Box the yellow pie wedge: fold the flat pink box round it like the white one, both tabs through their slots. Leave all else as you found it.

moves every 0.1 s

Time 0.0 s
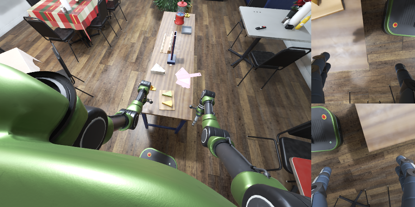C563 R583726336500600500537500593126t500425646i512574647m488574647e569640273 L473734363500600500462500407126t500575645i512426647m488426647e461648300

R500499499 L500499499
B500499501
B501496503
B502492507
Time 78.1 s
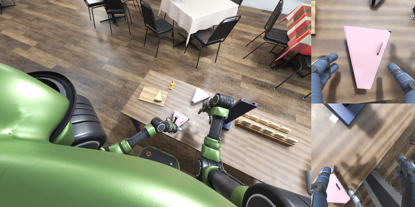C563 R586687315513593467535464413126t500425646i512574647m488574647e560655239 L535709315534581549582500443100t500559645i512442647m488442647e432653249

L458457489
L459464495500498500500
L465473498
L478483499
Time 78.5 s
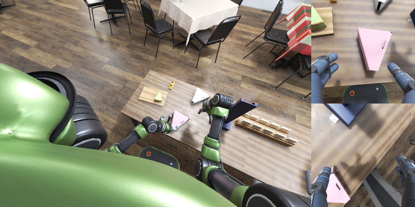C563 R586687315513593467535464413126t500425646i512574647m488574647e561655240 L523697313533581549583499445100t500559645i512442647m488442647e424649239

hold
L496497500
hold
hold
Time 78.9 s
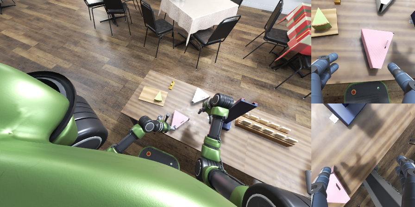C563 R586687315513593467535464413126t500425646i512574647m488574647e560655240 L520695313533581549583500445100t500559645i512442647m488442647e424648237

hold
hold
hold
hold
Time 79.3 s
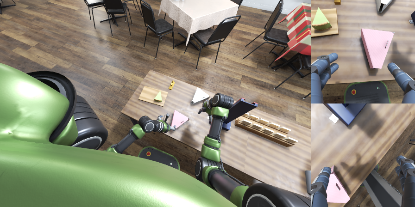C563 R586687315513593467535464413126t500425646i512574647m488574647e560655240 L520695313533581549583500445100t500559645i512442647m488442647e424648237

hold
hold
hold
hold
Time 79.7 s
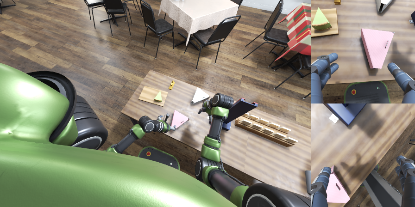C563 R586687315513593467535464413126t500425646i512574647m488574647e560655240 L520695313533581549583500445100t500559645i512442647m488442647e424648237

done
